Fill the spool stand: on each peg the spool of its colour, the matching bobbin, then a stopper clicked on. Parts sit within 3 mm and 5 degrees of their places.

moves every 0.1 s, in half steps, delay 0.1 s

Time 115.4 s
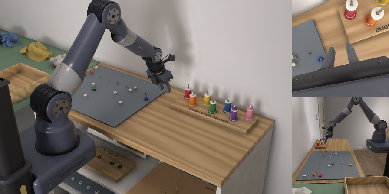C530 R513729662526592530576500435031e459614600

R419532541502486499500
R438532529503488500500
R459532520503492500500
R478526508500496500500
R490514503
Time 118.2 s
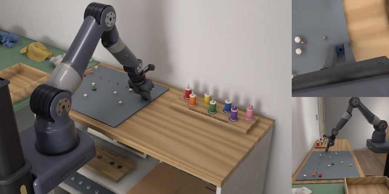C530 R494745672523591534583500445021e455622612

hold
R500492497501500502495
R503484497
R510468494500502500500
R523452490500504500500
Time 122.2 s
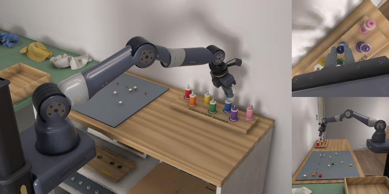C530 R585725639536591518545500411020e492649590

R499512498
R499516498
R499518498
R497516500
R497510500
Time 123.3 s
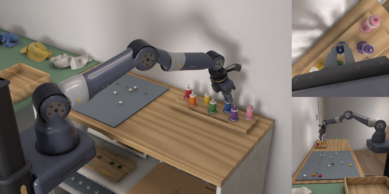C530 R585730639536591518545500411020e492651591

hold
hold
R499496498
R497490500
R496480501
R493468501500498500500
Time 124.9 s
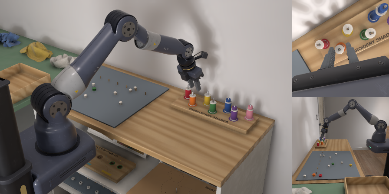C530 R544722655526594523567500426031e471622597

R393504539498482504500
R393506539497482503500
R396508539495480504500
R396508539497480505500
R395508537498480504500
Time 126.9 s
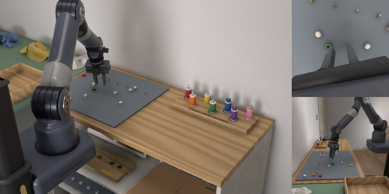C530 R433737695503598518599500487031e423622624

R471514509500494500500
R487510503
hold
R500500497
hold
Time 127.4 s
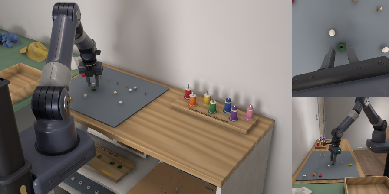C530 R427740697502598517600500491031e421625626

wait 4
R502498496
hold
hold
hold
R502506499
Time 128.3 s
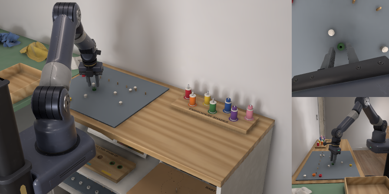C530 R428740697502598517600500491031e422624626

R503516497
R503522497
R502520499
R499512498
R500506497
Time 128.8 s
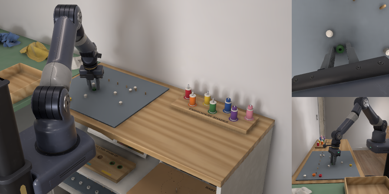C530 R428745697502598517600500491031e422627628

R500502497
hold
R500498497500500500484
hold
hold
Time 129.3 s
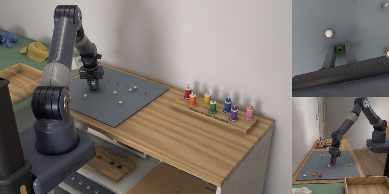C530 R428746697502599517600500491021e422628628

hold
hold
R500492500
R503486497
R513478491501502502500
R531470484501506502500
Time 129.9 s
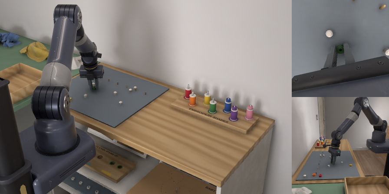C530 R429744697502598517600500490020e423626627

R559464473500512500500
R579466464499516498500
R594470456500518500500
R598472455500520500500
R603472454500520500500
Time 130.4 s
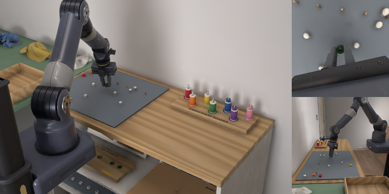C530 R447736689503598517597501478020e430620621

R604474453500520500500
R606476451499522498500
R604476453499522498500
R604478453500520500500
R602480453500520500500
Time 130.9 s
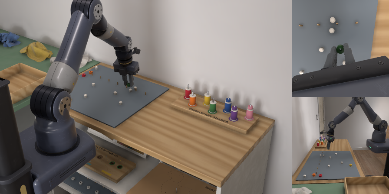C530 R478729676507599516591501457020e446615611

R603480451499520498500
R604480453500520497500
R606480451502522499500
R602482453500522500500
R602484453500520500500
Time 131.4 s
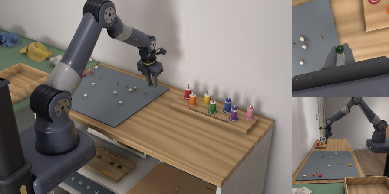C530 R506724664510599514581501441020e458616604

R606484451499520498500
R604484453499520498500
R602484453500522500500
R602486453502522499500
R602488453500520497500
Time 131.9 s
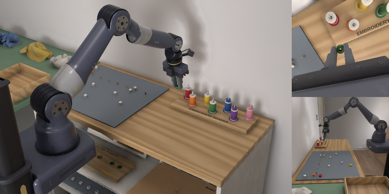C530 R535721652512599512567501426020e471622597

R603490451499520498500
R600492454500520500500
R596494455500520500500
R584498460502518499500
R563504469502514499500
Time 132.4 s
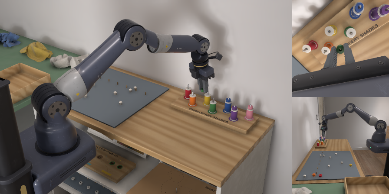C530 R561719640514599509553500415020e484636593

R543506479499510498500
R522506489
R509504495
R502502499502500499500
hold
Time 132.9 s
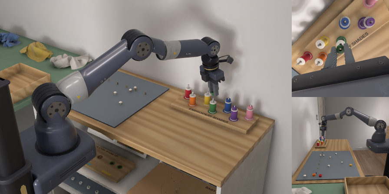C530 R568721638515599508549500413020e488642592

hold
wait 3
R497498500
R496498501
hold
hold
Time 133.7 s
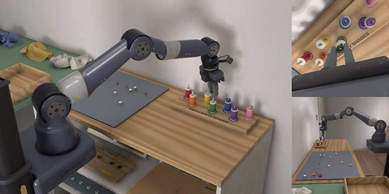C530 R567721638515598509549500413020e488642592

hold
R497510497
R499520496
R500520497
R499514498
R497512500
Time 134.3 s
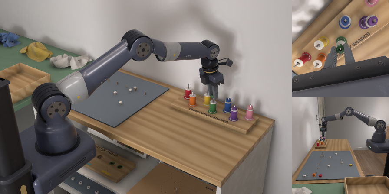C530 R568725638515598509549500413020e488643592

R499514498
R499516498
R499518498
R499516498
R499510498
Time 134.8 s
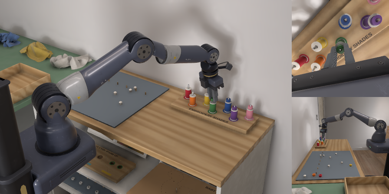C530 R567729638515598509549500413020e489645593

R499504498
hold
hold
hold
R499498498500500500511
hold
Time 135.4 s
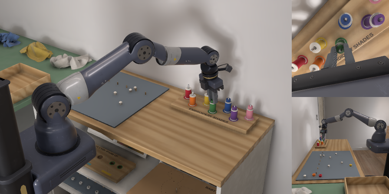C530 R568730638515598509549500413020e489646593

hold
hold
R497496500
R497492500
R496480501
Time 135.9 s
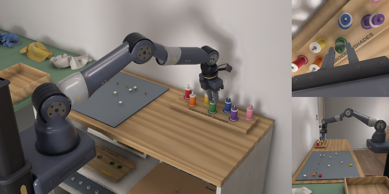C530 R567730638515598509549500413031e489646593

R492468499500498500500
R471464503500494500500
R442470513500488500500
R415478520502484499500
R398486522502480499500
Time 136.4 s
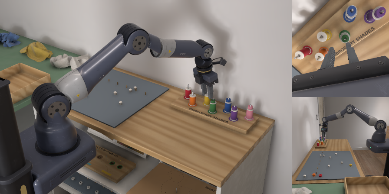C530 R559723640515598510554500416031e485636593

R390492523500478500500
R389498524500478500500
R387500525500478500500
R389500524502476499500
R389502524502476499500
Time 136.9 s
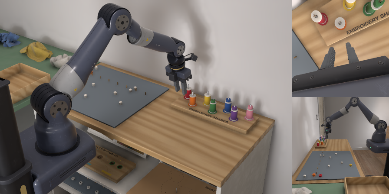C530 R527722647514598514572500430031e466615594

R388504523500478500500
R388506523501478502500
R389506524501478502500
R389506524501478502500
R389508524502478499500
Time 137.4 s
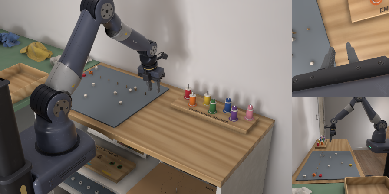C530 R500724652511598517583500445031e455609596

R389510524502478499500
R389508524501478502500
R390508523501478502500
R390510523503476500500
R390512523503476500500
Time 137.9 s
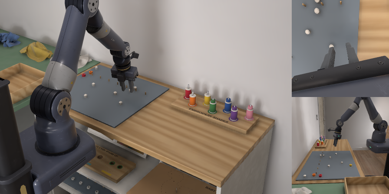C530 R467727659508598520594500466031e439604600

R389512524501478502500
R389512524501478502500
R390514523501478502500
R389516521503478500500
R392516521503478500500
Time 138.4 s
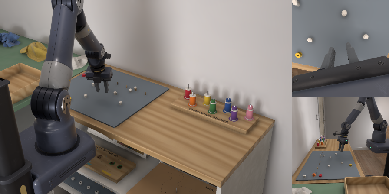C530 R437731665504597523599500486031e426604606

R390516523501478502500
R390518523501478502500
R399518521501478502500
R405520518501480502500
R424520515501484502500
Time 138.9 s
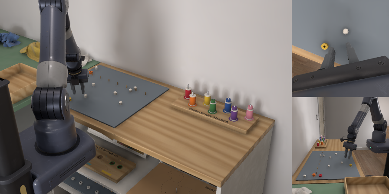C530 R409736671499597524600500506031e412608612

R445520510501490502500
R467516505501494502500
R486508502
R497502500500498500500
hold
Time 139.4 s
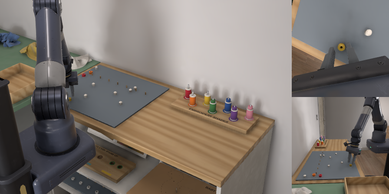C530 R400740673497597524599500511031e407611615

R502500499
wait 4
R503498497
R505498496
hold
hold
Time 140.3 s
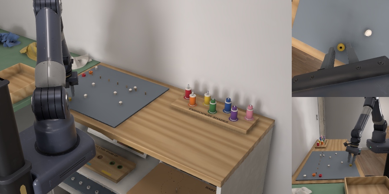C530 R401740673497597524599500512031e408611615

hold
R499508498
R499516498
R500520497
R502520499
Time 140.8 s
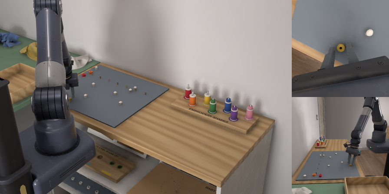C530 R401743673497597524599500512031e407613616

R502514499
R502506499
hold
R500500497
R500500497500500500484
hold
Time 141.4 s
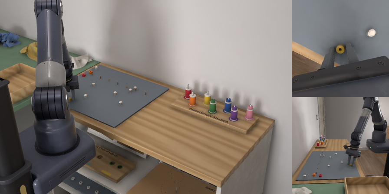C530 R401746673497597524599500511031e407615618

hold
hold
hold
R502494499
R503488497
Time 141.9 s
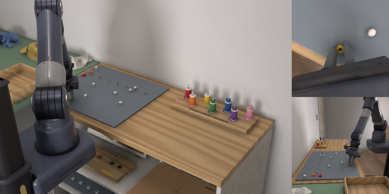C530 R401745673497597524599500512020e407615618

R516478497500504500500
R533470495500506500500
R562466492500512500500
R587468488500516500500
R603470485502520499500
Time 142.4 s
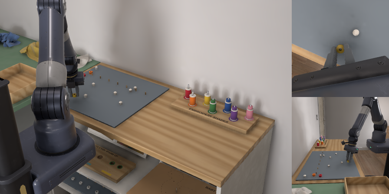C530 R413738672499597524600500503020e414609613

R609474486502522499500
R613474485500522500500
R613478485500520500500
R616476485500522500500
R613478485499522498500
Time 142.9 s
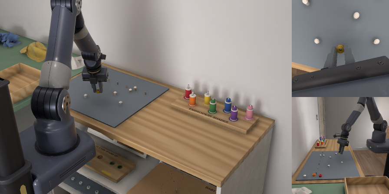C530 R443732668503597524599501483020e429606607

R610480484500522497500
R613480485502522499500
R612482483500520500500
R615482483499522498500
R610484484499522498500
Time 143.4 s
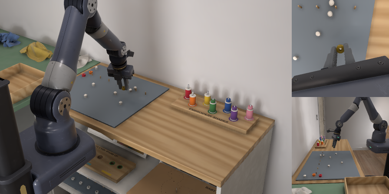C530 R473727665508597523593500464020e442607603

R613482485500522500500
R613484485502522499500
R615484483502522499500
R612484483499522498500
R610486484499522498500
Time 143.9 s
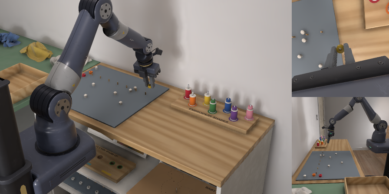C530 R504723661513597520584500446020e456611600

R613486485502522499500
R612486483502520499500
R612488483500520500500
R612490483500522500500
R612492483500522497500
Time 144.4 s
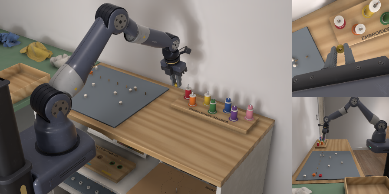C530 R535720658516597517572501430020e470622599

R610492484500522497500
R602494487500520500500
R593498486500518500500
R572504489502514499500
R546506492500510497500
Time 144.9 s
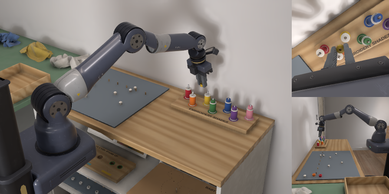C530 R561720655519597514558501419020e483641599

R526504496
R510504499
hold
hold
hold
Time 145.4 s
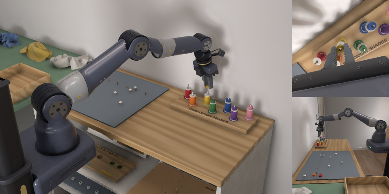C530 R564721654520597513557500418020e485645599

R499498498
hold
hold
R496498498
hold
R497498500
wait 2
R499508498
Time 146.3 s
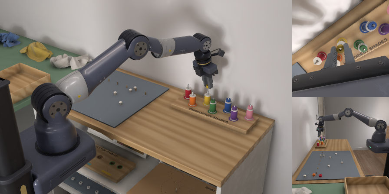C530 R564721655520597513557500418020e485645599

R499518498
R499520498
R499516498
R499512498
R499512498
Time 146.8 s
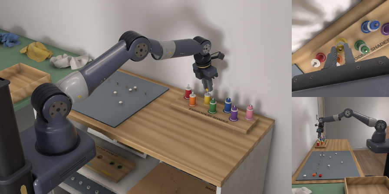C530 R564725655520597513557500418020e485647600

R499514498
R499520498
R499516498
R499510498
R499504498
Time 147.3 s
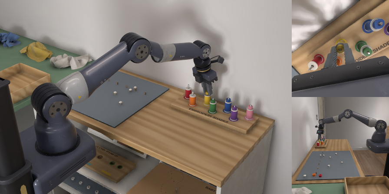C530 R564730655520597513557500418020e486649600

hold
hold
R499498498500500500511
hold
hold
hold
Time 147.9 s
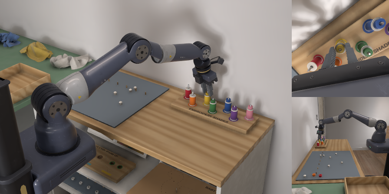C530 R564730654520597513557500418031e486649600

R499496498
R499492498
R494480502
R487466506502498499500
R467460517502494499500
